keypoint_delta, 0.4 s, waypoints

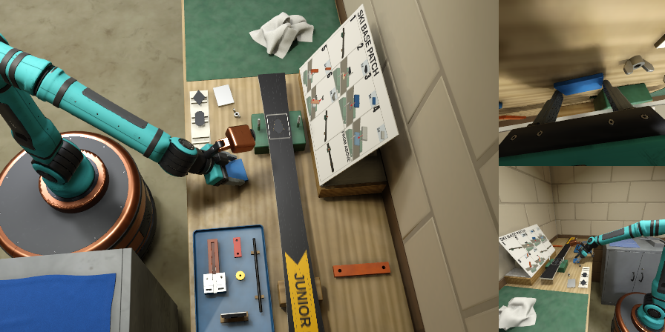R -44 1224 610, 65 73 20, -28 0 96, 75. Base. Camera 1247, 0 89 45, 100 0 0

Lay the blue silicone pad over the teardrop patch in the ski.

R547395556495500495513500480 B500500500
